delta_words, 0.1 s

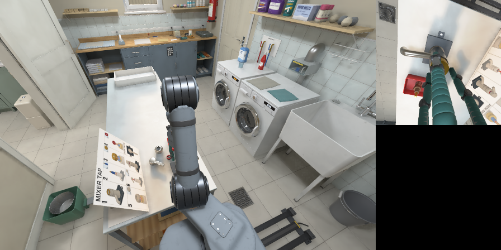R -46 694 477, 0 100 1, -19 1 -98, 57. Base. Camera 1696, 0 69 73, 100 0 0

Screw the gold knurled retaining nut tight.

R right 0 ccw 25 B500500500
